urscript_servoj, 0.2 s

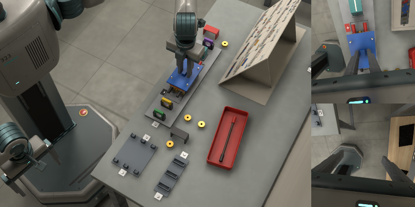R joints 96 50 -80 133 -77 98 -96, 436 -221 1024, 0 0 -100, 0 -100 0, 128. L joints 88 74 -84 122 91 -94 -29, 472 411 951, 0 0 -100, 98 21 0, 26. Torso joints 677. Base. Camera 1054 -259 2198, -39 34 -86, 72 69 -5
servoj([1.6827, 0.8779, -1.3998, 2.3202, -1.3426, 1.7091, -1.6765]) # right
rq_move(0) # right
servoj([1.5284, 1.2842, -1.4632, 2.1363, 1.5943, -1.6323, -0.5093]) # left
rq_move(202) # left
set_torso([0.677])
set_base([0.000, 0.000, 0.0000])

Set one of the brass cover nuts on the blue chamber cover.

servoj([1.5515, 1.2818, -1.4460, 2.1335, 1.6202, -1.6618, -0.5077]) # left
